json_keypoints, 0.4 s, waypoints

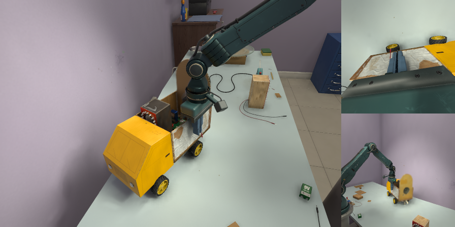R 358 -354 162, 0 0 -100, 92 39 0, 3. Camera 634 40 576, -35 -74 -58, -88 47 -8
{"arm": {"points": [357.8, -353.4, 282.2, 347.2, -358.3, 162.2, 368.2, -349.3, 162.2]}}

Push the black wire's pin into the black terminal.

{"arm": {"points": [361.8, -353.3, 359.4, 356.5, -362.0, 239.5, 367.8, -345.5, 239.4]}}
